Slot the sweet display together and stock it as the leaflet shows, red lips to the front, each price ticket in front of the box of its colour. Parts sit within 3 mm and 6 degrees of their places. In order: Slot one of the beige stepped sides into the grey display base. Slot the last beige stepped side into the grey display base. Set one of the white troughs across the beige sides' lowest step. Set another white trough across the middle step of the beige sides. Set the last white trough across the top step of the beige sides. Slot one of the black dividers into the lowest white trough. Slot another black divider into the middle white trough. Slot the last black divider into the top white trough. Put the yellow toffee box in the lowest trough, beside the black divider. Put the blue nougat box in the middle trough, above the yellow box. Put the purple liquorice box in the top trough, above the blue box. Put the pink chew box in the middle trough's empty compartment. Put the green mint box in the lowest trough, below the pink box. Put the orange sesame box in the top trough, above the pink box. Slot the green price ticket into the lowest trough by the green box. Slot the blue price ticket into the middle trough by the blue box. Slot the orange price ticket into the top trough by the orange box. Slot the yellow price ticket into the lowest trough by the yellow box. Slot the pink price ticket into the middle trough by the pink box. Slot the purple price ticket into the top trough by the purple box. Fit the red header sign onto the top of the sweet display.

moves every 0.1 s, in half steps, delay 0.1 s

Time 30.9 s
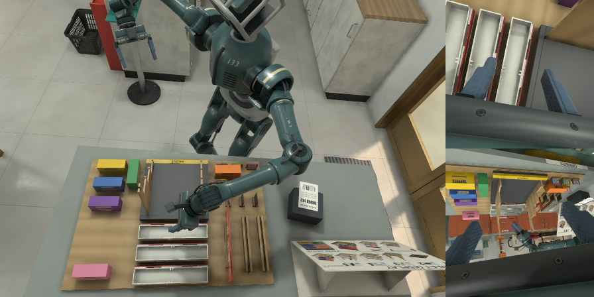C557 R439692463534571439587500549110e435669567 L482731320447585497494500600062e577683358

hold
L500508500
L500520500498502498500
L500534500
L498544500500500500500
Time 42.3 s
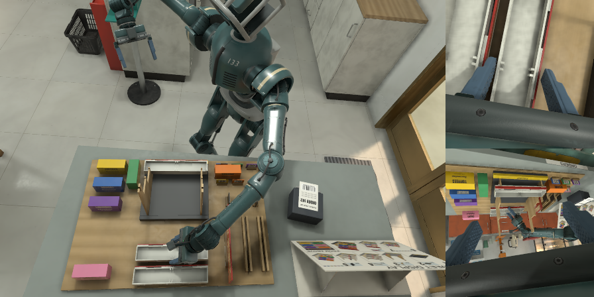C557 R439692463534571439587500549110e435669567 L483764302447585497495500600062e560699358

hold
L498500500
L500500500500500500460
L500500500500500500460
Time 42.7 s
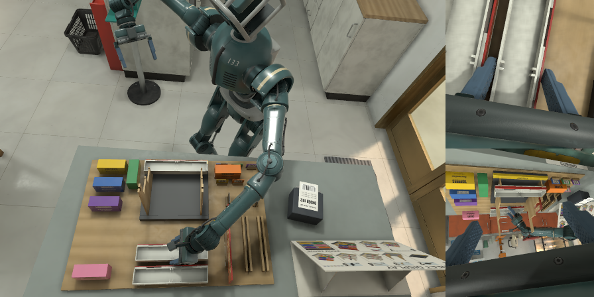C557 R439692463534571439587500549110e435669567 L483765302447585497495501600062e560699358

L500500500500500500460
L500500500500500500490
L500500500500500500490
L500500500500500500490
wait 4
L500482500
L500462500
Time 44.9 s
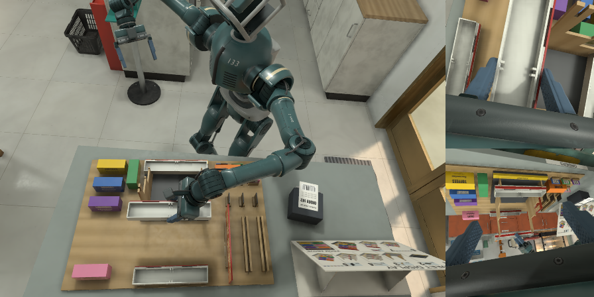C557 R439692463534571439587500549110e435669567 L482709322447585496495501600057e576674359

L496454587
L495482606
L494500614
L495506616
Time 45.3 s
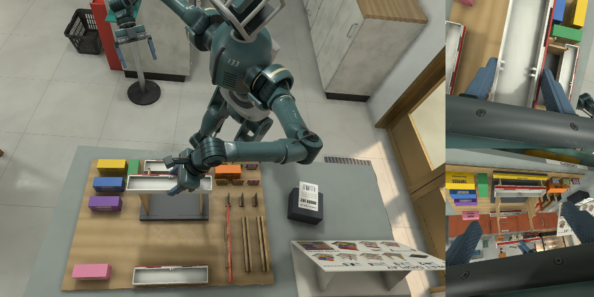C557 R439692463534571439587500549110e435669567 L481698340447585496495501600057e580670361

L494516614e509490505
L493532606
L496566571
L499596533
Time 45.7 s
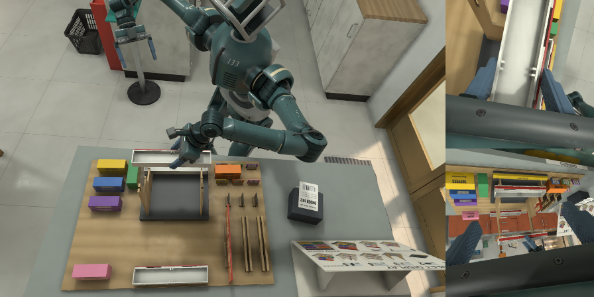C557 R439692463534571439587500549110e435669567 L479702364447585496495501600057e582669361

L499610508
L500608500
L500594500e501522496
L500578500
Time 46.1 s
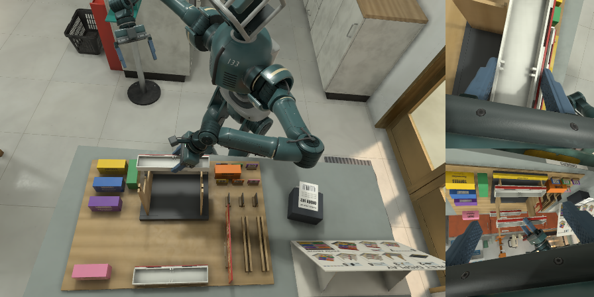C557 R439692462534571439587500549110e435669567 L479723368447585497495500600057e583676360

L500558500
L500544500
L500524500
hold
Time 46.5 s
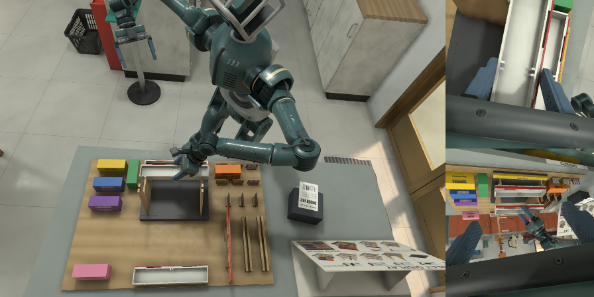C557 R439692463534571439587500549110e435669567 L479736368446584497495500600057e582679359

hold
hold
L502486500
L502466500
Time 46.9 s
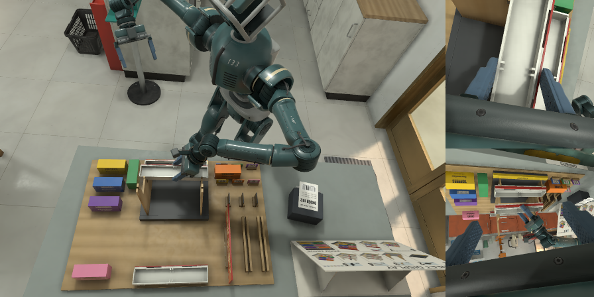C557 R439692463534571439587500549110e435669567 L479737368445584497495500600057e582680359

L500436500
L502420500500496498500
L510410499499482496500e499466506
L516410498501466492500e495458507
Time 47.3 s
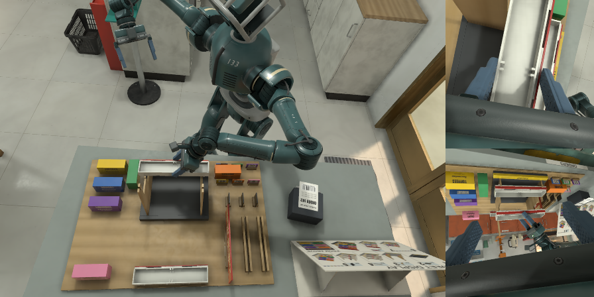C557 R439692463534571439587500549110e435669567 L479726368447585497494500600057e583676360

L524422497502454488500e487454508
L528440496504446485500e481454509
L530452496504442485500e477456509
L530456496506440485500e475460510
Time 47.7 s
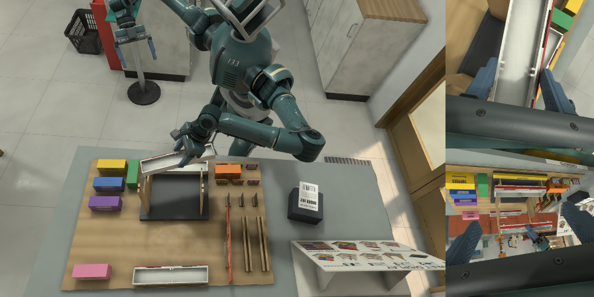C557 R439692463534571439587500549110e435669567 L484710368457589483464501593057e580667361

L530456498508440487500e475462512
L530456500510440488500e478462513
L530456500511442490500e482464513
L531458502513442490500e484468512
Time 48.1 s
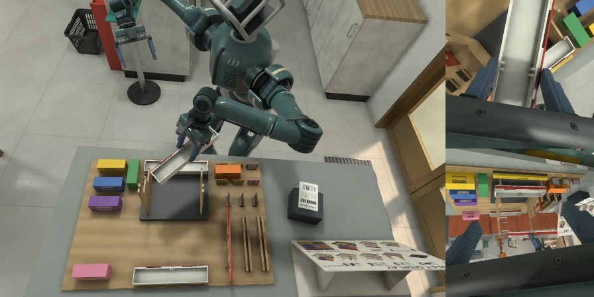C557 R439692463534571439587500549110e435669567 L490700367476593473428501569057e576659364

L529458502515442492500e486472512
L529456504515442494500e488474514
L529458504515442494500e492476511
L527462504516442496500e495480511
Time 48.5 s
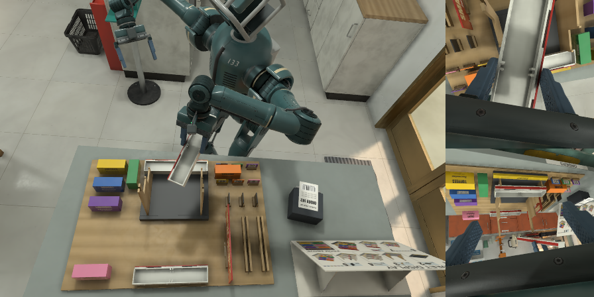C557 R439692463534571439587500549110e435669567 L496691367493597476406501533057e573653366

L527468504514442498500
L527470504514442500500
L525472504516442502500
L523472505517440504500
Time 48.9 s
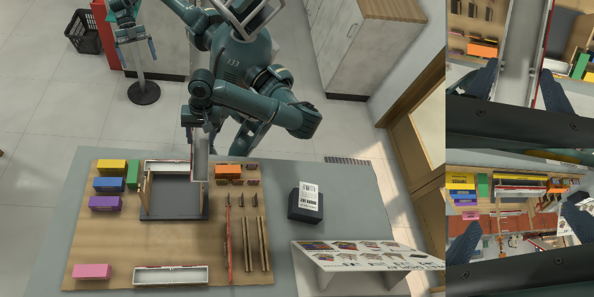C557 R439692463534571439587500549110e435669567 L502684368502599486400501491057e573650368

L523472505515440506500
L523472505515442508500
L523472505514442510500
L521472505514442510500e533498507
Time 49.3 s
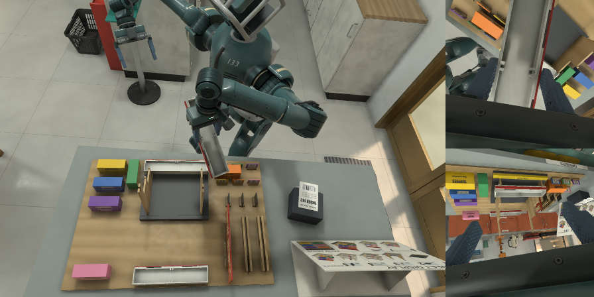C557 R439692463534571439587500549110e435669567 L507678369501600499414500450057e577649369

L521472503512444510500e533498507
L519474503510446511500e533502505
L516478502508452511500e531504506
L512482500506460511500
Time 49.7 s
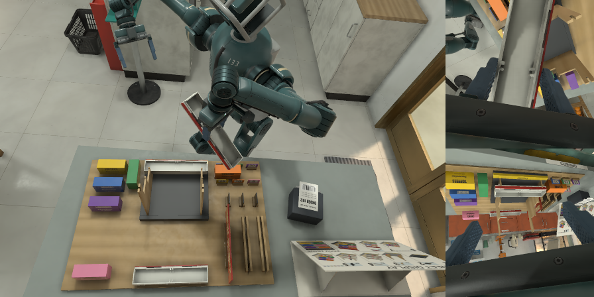C557 R439692463534571439587500549110e435669567 L511673370492600506441500419057e584649370

L510488501505470507500
L506494501503478506500
hold
hold
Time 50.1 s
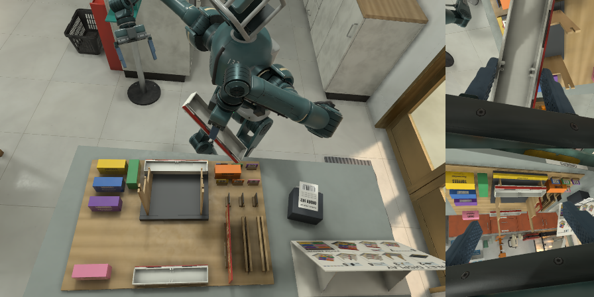C557 R439692463534571439587500549110e435669567 L514670370484599507462500407057e588651371

L500500500500500500500
hold
R500500498500500502460
R504502483497492510460
R507502463493482519460
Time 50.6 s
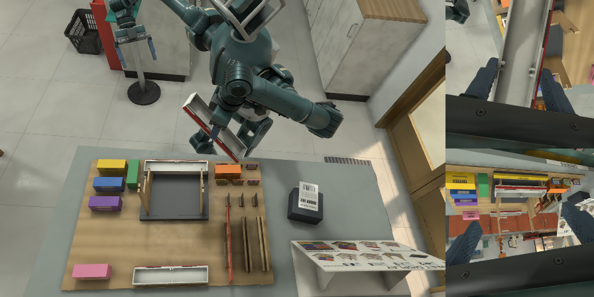C557 R439692462534572439587501549104e435669567 L514670370484598506463500407057e589651371

R510508442488474528460
R510512430485468535460
R511516422483462539460
R512514417484460541460
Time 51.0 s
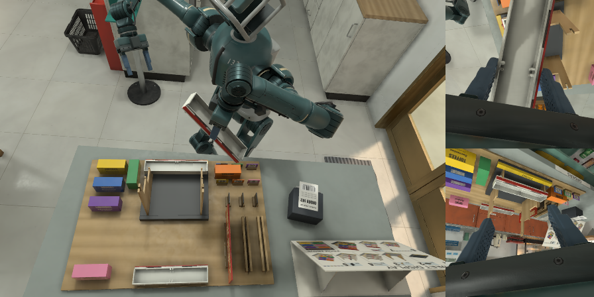C557 R441694450530573439572524565068e431664558 L514670370484598506463500407057e589651371

R514516415484460543463
R512516413484460543500e486474417
R512516415486458542500
R512516415486458542500
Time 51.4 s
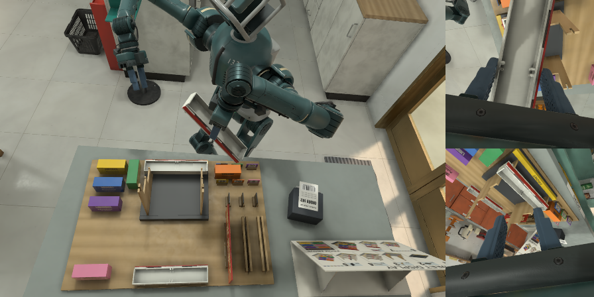C557 R443698432526575440539549578032e427659542 L514670370484598506463500407057e589651371

R514516415486458542500
R512516415488458544500
R512516415488458544500
R512520415488458542500
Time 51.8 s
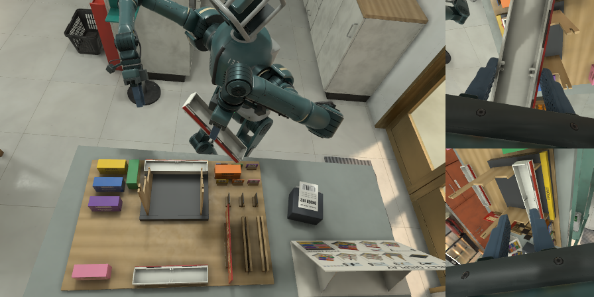C557 R446701414521578441496561579027e426657523 L514670370484598506463500407057e589651371

R514524415490458542500
R512528415490456542500
R512530415490456542500
R512532417492456542500
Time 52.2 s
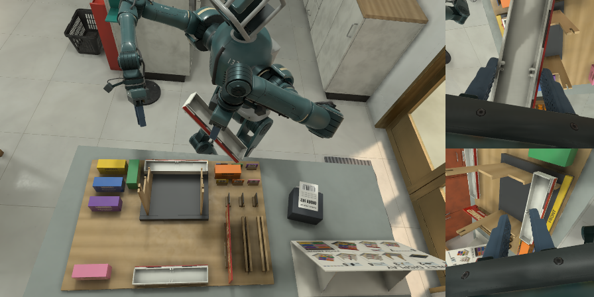C557 R448706396516579441454559566027e428659504 L514670370484598506463500407057e589651371

R512532417492458544500
R512530415494458543500
R510530416494456541500
R510530416494456541500
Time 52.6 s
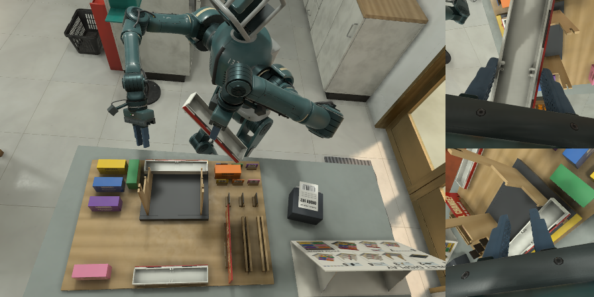C557 R451713378511580442420542543027e434664486 L514670370484598506463500407057e589651371

R510532418496456541500
R511530420496458541500
R510526428497462537500
R507522438499468533500
